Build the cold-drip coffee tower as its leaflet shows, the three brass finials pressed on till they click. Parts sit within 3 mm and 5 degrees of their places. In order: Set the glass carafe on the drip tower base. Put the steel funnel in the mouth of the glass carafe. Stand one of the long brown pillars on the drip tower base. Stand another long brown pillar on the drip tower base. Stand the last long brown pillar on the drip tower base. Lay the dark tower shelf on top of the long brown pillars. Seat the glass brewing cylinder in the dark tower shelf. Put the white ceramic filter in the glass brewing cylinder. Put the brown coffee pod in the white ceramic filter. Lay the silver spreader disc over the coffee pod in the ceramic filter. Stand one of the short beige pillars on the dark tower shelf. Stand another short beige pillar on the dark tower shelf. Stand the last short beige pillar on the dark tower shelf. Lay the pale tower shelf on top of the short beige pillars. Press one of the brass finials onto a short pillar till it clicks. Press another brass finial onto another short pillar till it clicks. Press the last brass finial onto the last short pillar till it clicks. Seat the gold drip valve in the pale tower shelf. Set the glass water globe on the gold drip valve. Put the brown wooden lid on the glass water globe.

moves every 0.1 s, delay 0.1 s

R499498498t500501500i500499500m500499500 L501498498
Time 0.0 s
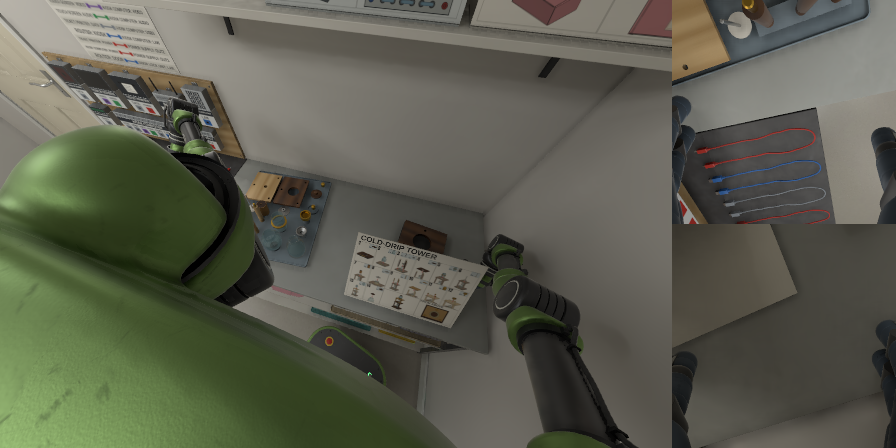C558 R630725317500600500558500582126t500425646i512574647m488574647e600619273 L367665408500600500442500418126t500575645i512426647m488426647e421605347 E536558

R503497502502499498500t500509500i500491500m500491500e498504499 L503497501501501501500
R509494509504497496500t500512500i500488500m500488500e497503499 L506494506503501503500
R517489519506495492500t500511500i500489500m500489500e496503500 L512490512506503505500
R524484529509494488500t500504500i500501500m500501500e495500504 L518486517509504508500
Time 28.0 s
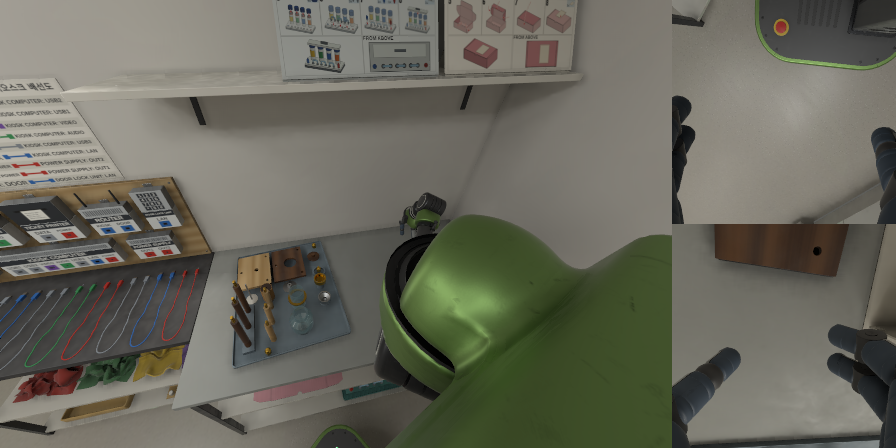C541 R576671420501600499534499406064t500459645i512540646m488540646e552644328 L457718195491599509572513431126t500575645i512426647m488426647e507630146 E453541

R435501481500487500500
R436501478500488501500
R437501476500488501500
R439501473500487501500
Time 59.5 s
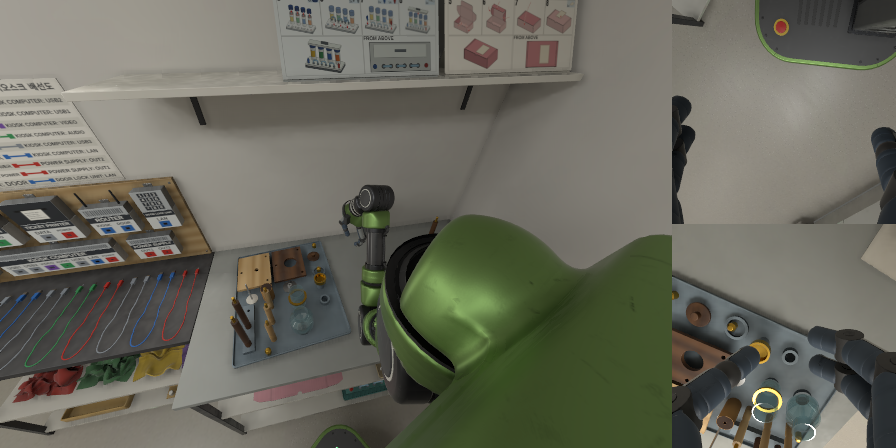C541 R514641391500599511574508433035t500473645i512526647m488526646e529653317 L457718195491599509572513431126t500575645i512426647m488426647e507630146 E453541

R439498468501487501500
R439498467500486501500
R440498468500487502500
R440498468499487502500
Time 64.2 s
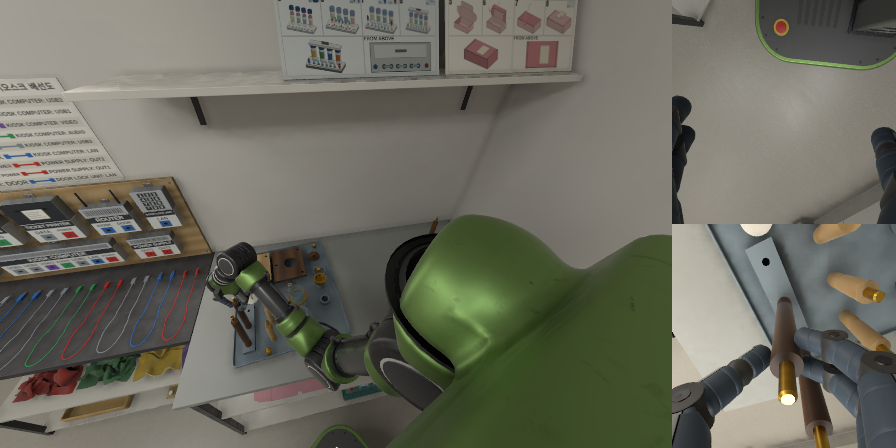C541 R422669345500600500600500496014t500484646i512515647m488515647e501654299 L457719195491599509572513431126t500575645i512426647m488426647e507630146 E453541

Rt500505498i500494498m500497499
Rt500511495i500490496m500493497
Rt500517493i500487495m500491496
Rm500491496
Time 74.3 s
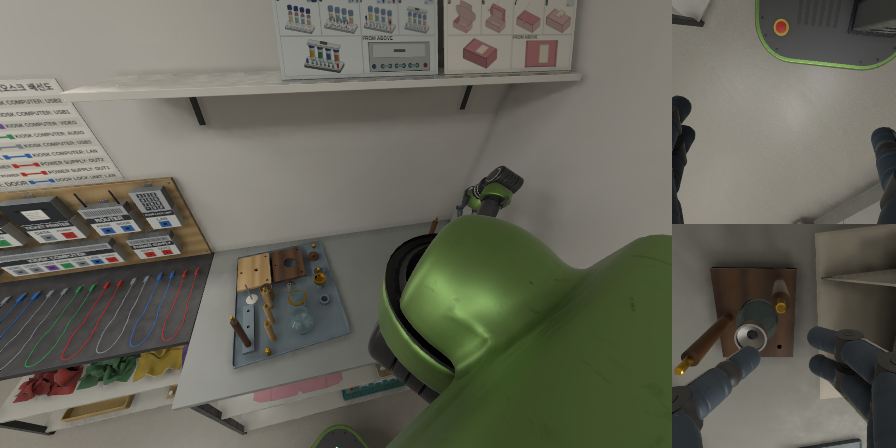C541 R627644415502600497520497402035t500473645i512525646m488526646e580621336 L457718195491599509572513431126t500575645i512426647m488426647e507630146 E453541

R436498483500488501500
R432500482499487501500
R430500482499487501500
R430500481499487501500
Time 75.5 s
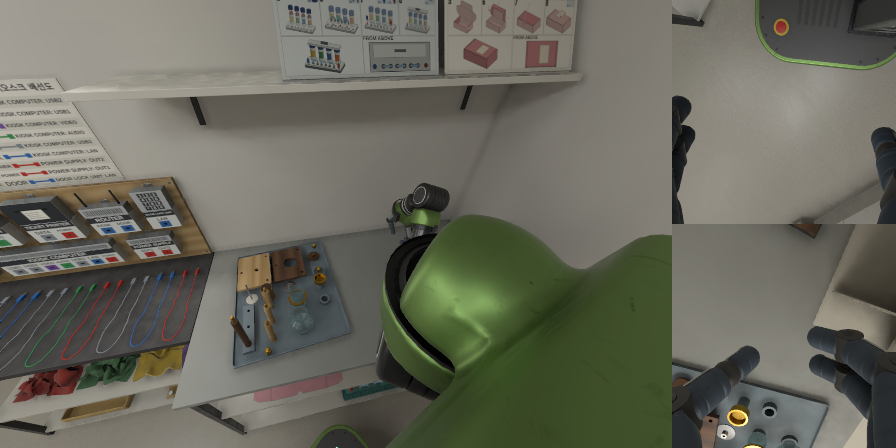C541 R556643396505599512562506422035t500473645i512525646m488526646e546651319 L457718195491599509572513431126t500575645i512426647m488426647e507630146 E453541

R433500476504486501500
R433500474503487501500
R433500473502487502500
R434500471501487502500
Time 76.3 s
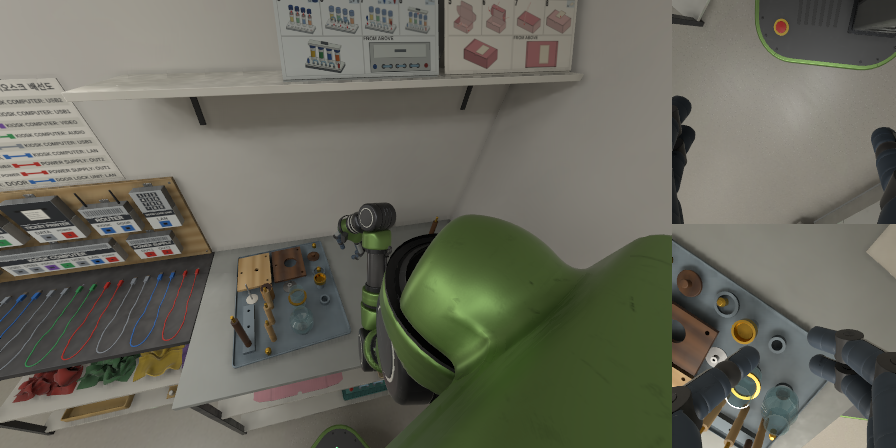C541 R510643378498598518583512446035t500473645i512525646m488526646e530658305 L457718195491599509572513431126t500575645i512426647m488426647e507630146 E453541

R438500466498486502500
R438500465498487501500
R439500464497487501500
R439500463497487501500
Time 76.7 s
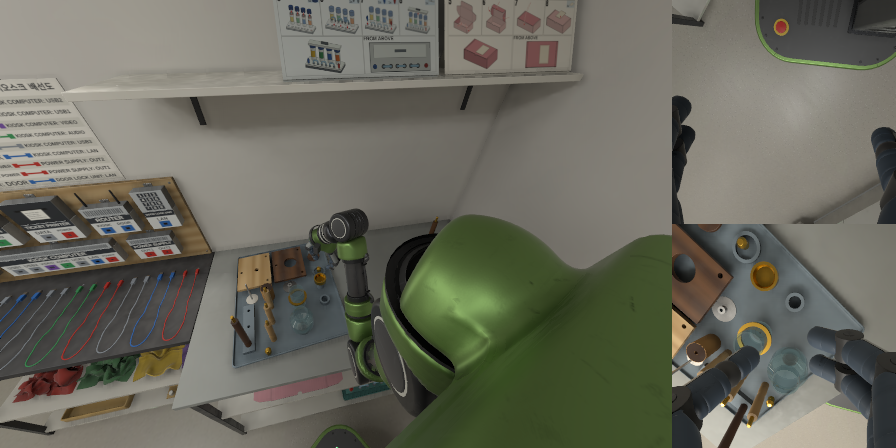C541 R488644366494599515591511460035t500473645i512525646m488526646e524659301 L457718195491599509572513431126t500575645i512426647m488426647e507630146 E453541

R440499463497487501500
R440499463497487500500
R440500463496487500500
R440500463496487499500
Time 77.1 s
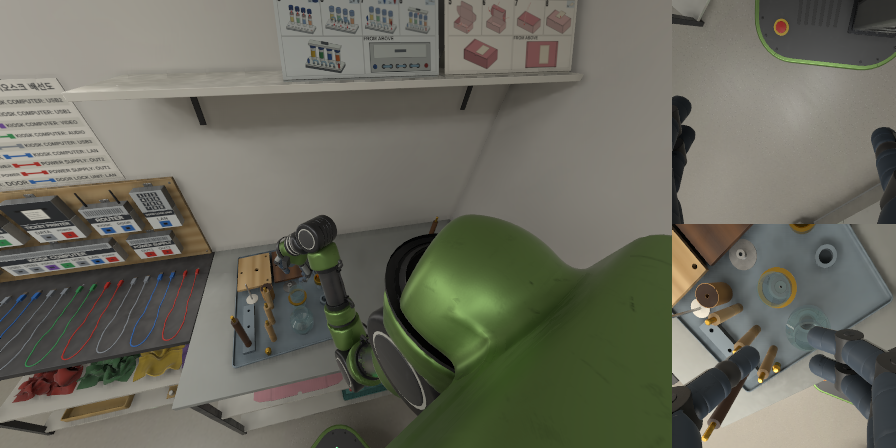C541 R467644353493599511596510475035t500473645i512525646m488526646e517658299 L457719195491599509572513431126t500575645i512426647m488426647e507630146 E453541

R440500463496487499500
R440499463496487498500
R440499463496487497500
R443499465496487497500
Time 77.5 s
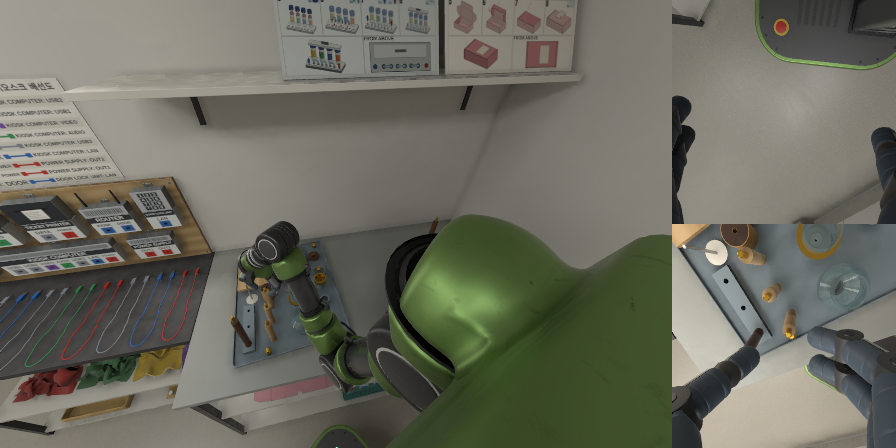C541 R445644340495600505599506490035t500473645i512525646m488526646e506656299 L457719195491599509572513431126t500575645i512426647m488426647e507630146 E453541

R448500467497488497500
R458505473497490497500
R468511480498492497500
R481518488498495498500
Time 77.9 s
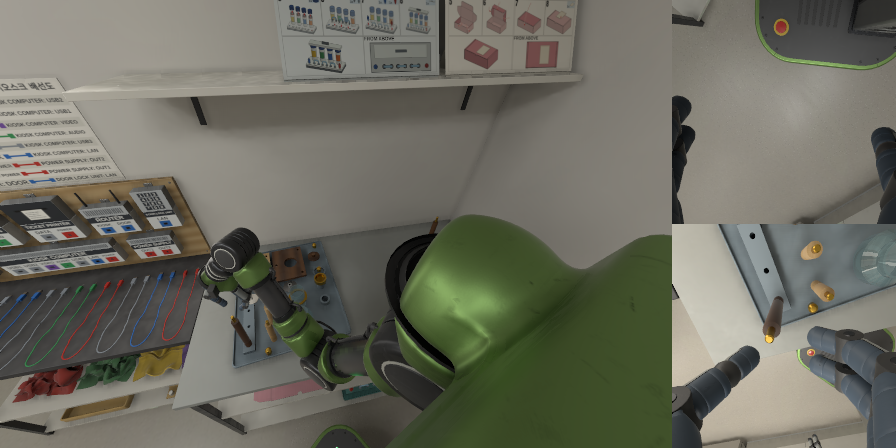C541 R426645330499600501600501503035t500473645i512525646m488526646e494652299 L455718195491599509572512432126t500575645i512426647m488426647e506629147 E453541

R491521495
R499516498
hold
hold
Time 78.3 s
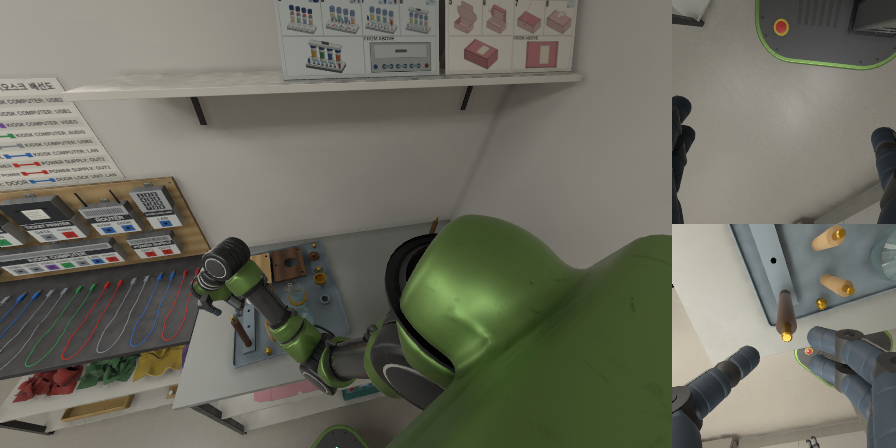C541 R423651329500600500600500506035t500473645i512525646m488526646e495653297 L455718195491599509572513432126t500575645i512426647m488426647e506629147 E453541

hold
R500508500
R500517500
R501525500
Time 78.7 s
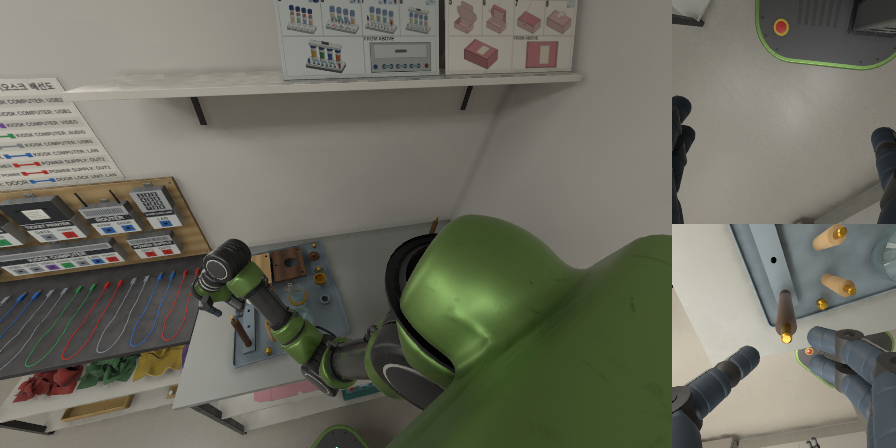C541 R423653329500600500600500506035t500473645i512525646m488526646e497654296 L455718195491599509572513432126t500575645i512426647m488426647e506629147 E453541

R501527500
R501527500
R501527500
R501524500
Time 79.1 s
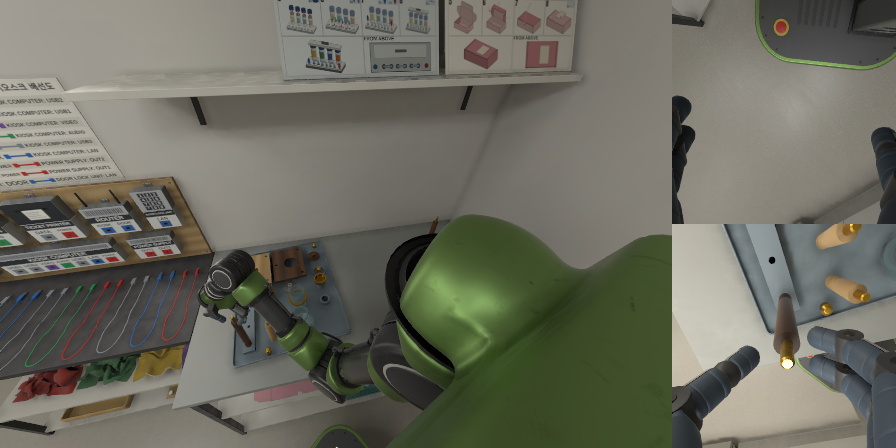C541 R427663329500600500600500505035t500473645i512525646m488526646e505656293 L457719195491599509572513431126t500575645i512426647m488426647e507630146 E453541

R501520500
R501512499
hold
hold
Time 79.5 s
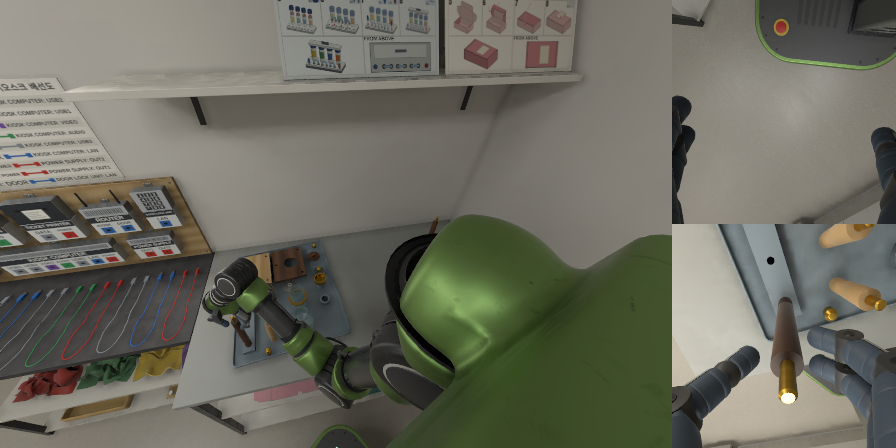C541 R427669329500600500600500505035t500473645i512525646m488526646e507658291 L457719195491599509572513431126t500575645i512426647m488426647e507630146 E453541

Rt500504500i500496500m500497500
Rt500512500i500488500m500489500
hold
Rt500511500i500489500m500489500
Rt500502499i500498499m500499499
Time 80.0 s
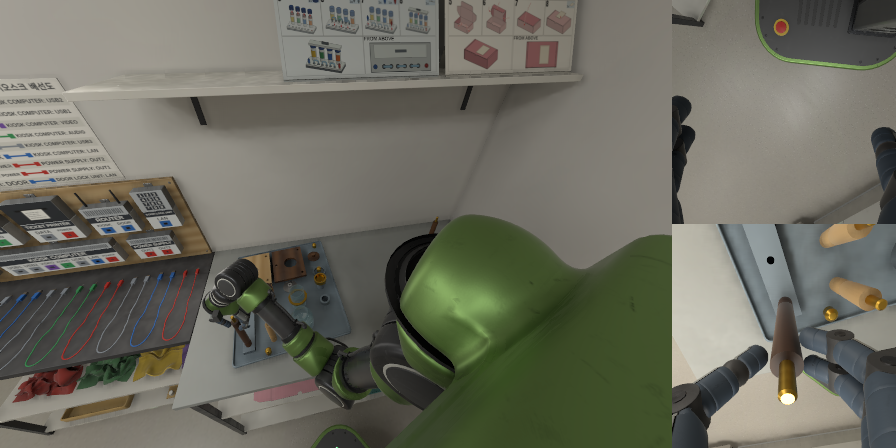C541 R427669329500600500600500505017t500483645i512516647m488517646e507658291 L457719195491599509572513431126t500575645i512426647m488426647e507630146 E453541

Rt500506497i500495497m500497498
Rt500511494i500491496m500493497
Rt500511495
Rt500508497i500492498m500495499
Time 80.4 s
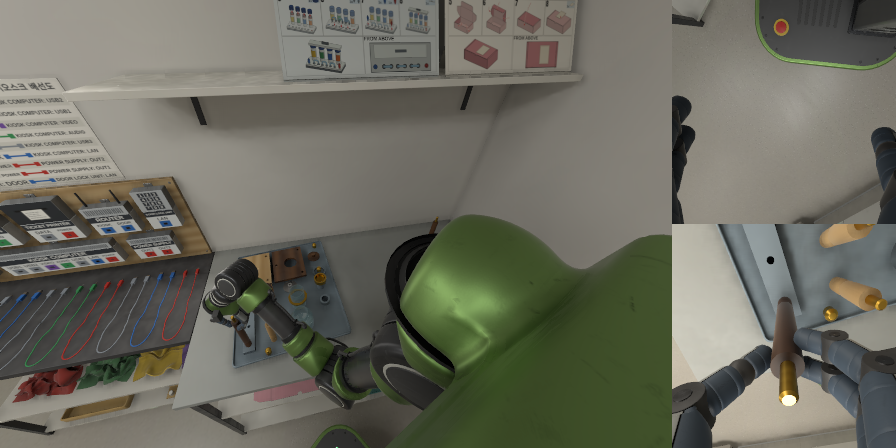C541 R427669329500600500600500505012t500485644i512516646m488514645e507658291 L457719195491599509572513431126t500575645i512426647m488426647e507630146 E453541

hold
R500499500
Ri500492497
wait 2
R501489500
R501477500
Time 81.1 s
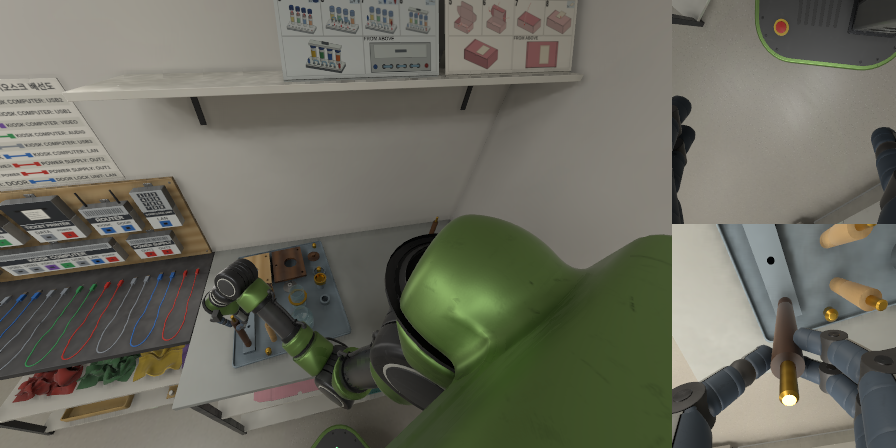C541 R427669329500600500600500505012t500485644i512515646m488514645e507657291 L457719195491599509572513431126t500575645i512426647m488426647e507630146 E453541

R501461501
R502450502
R507442506501502502500t500509497i500491497m500495498
R513440511502504504500t500510496i500490496m500494497
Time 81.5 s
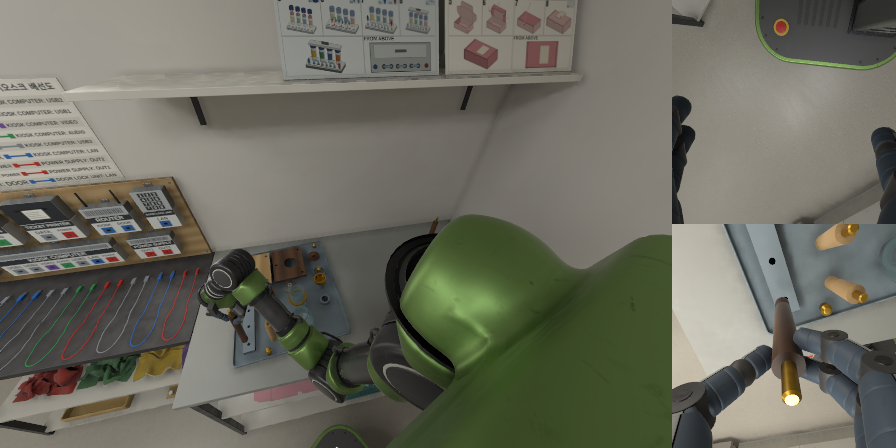C541 R427655330499600500600501505012t500485644i512515646m488514645e500654296 L457719195491599509572513431126t500575645i512426647m488426647e507630146 E453541

R522444520505506508500t500511496i500488496m500492497
R529451527507507512500
R537462535509508512500m500493498
R542472539508508510500
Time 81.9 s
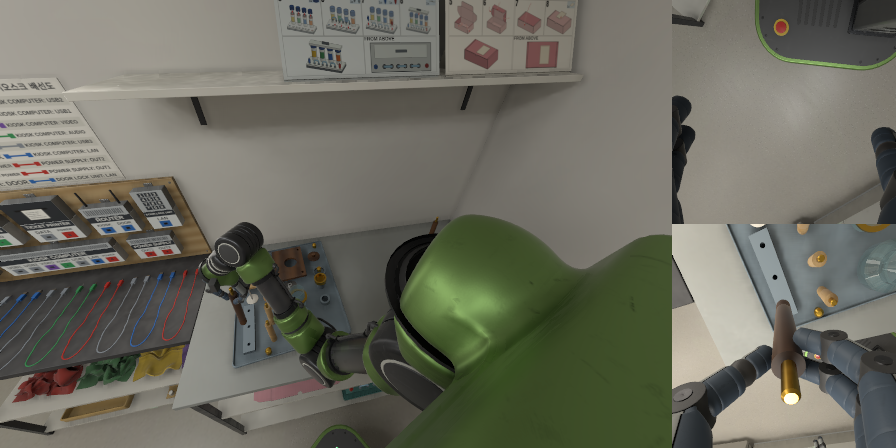C541 R431636337489599507599511499012t500486644i512515646m488513645e497652303 L455718195491599509572512432126t500575645i512426647m488426647e506629147 E453541

R545483543507509506500
R545491545505509503500
R545497546504509500500
R545500546503509499500
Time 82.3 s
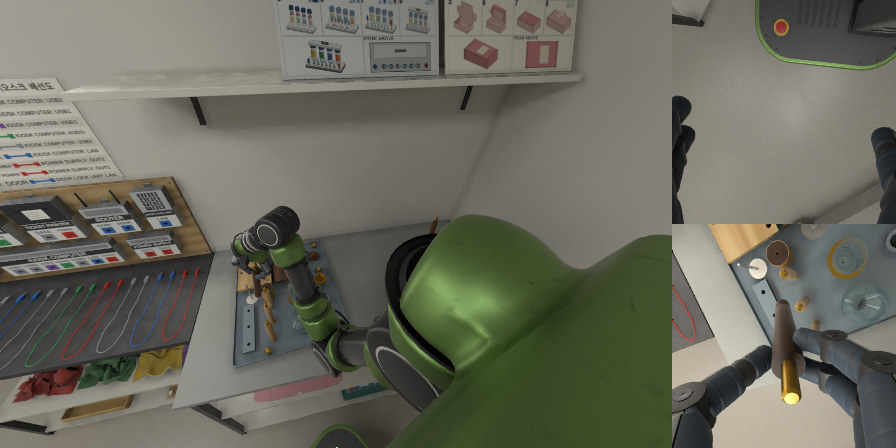C541 R450630353482597516597520488012t500486644i512515646m488513645e507653308 L457719195491599509572513431126t500575645i512426647m488426647e507630146 E453541

R546501546503509499500
R546502546503509498500
R547502545502509498500
R548501544502508498500
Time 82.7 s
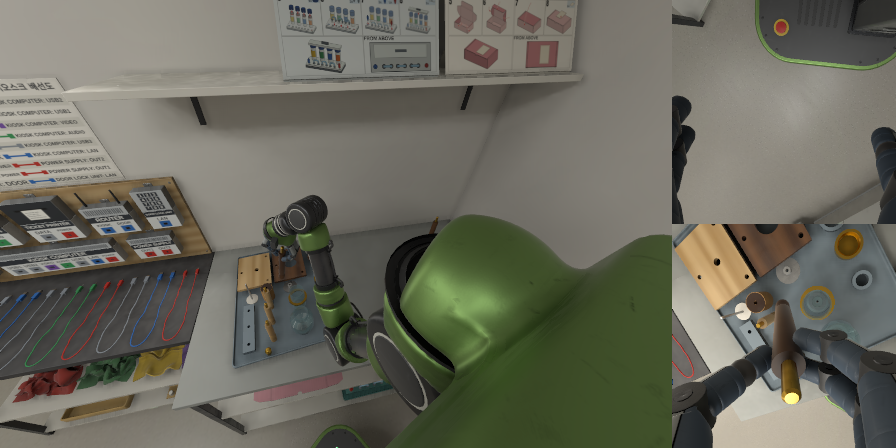C541 R466631369486597521596519479012t500486644i512515646m488513645e514652313 L457718195491599509572513431126t500575645i512426647m488426647e507630146 E453541

R550501542502509498500
R551501539501509498500
R552502537501509497500
R554501535501509497500
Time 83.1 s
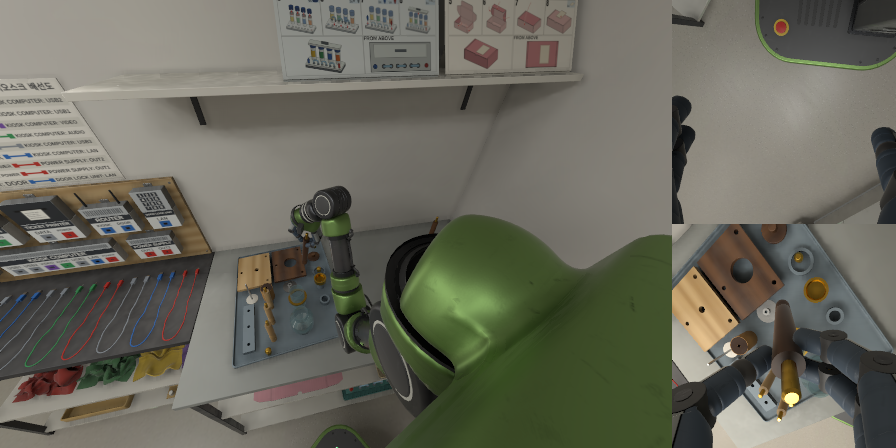C541 R484632384490597523593517469012t500486644i512515646m488513645e521651319 L457718195491599509572513431126t500575645i512426647m488426647e507630146 E453541

R555501533501509497500
R557501531501509498500
R558501528501509498500
R560501525501509498500
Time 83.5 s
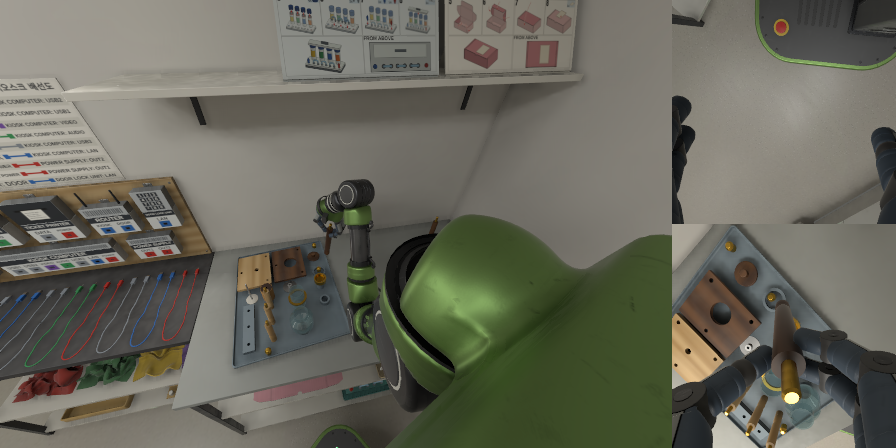C541 R503633396495597524590515459012t500486644i512515646m488513645e528649323 L457718195491599509572513431126t500575645i512426647m488426647e507630146 E453541

R561501522501509497500
R561501520500509497500
R562500517500509497500
R563500515500509498500
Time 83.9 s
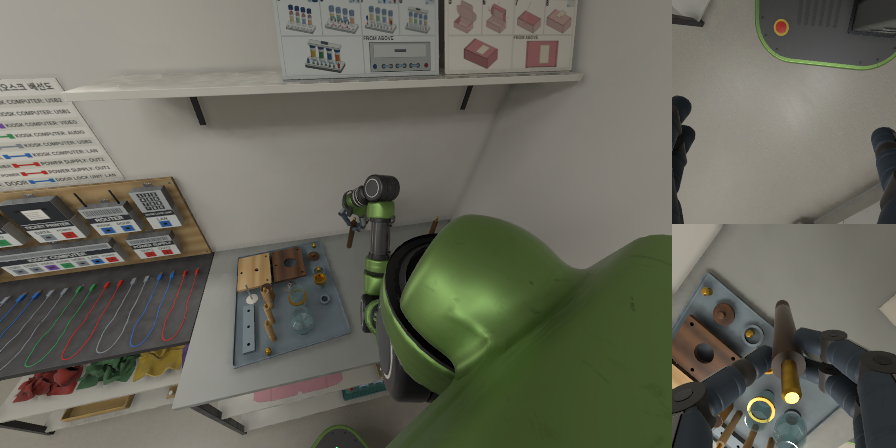C541 R525633404500597525585512449012t500486644i512515646m488513645e537647327 L457718195491599509572513431126t500575645i512426647m488426647e507630146 E453541

R563501512500509498500
R564501510500509498500
R564501508499508498500
R564500507498508498500
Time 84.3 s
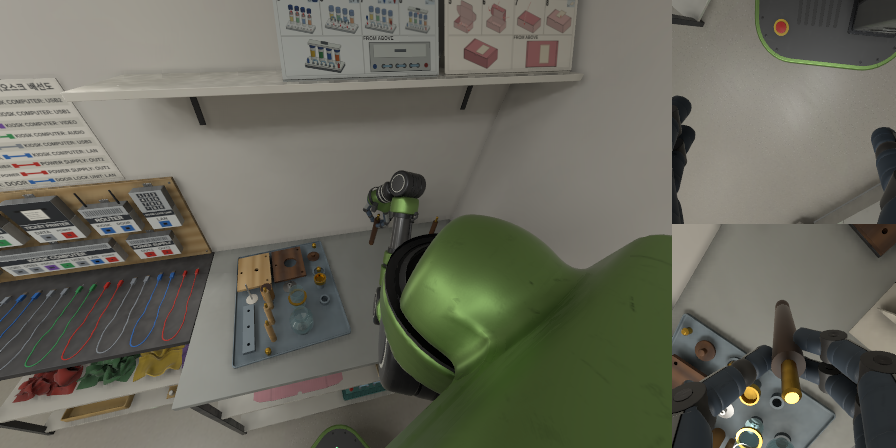C541 R548634409505597524580511440012t500486644i512515646m488513645e546645328 L457718195491599509572513431126t500575645i512426647m488426647e507630146 E453541

R564500506497509498500
R564501506497509499500
R564502507495509499500
R564504507494509500500
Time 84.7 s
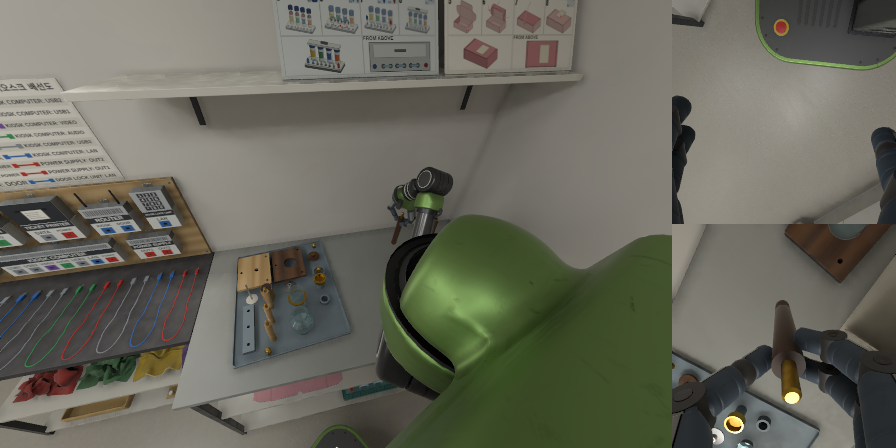C541 R571635411508598519573507432012t500486644i512515646m488513645e556640331 L457718195491599509572513431126t500575645i512426647m488426647e507630146 E453541

R562510507490509502500
R558518507487508504500
R549529506486508505500
R538538505488507504500
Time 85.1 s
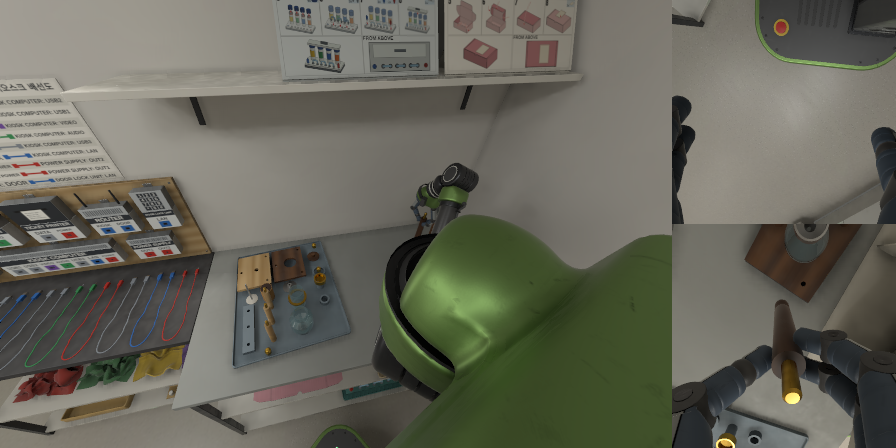C541 R592640414506600505566500424012t500486644i512515646m488513645e567632336 L457718195491599509572513431126t500575645i512426647m488426647e507630146 E453541

R526546503493505503500
R516548501
R507542500500501500500
R502531499t500510497i500488495m500492497
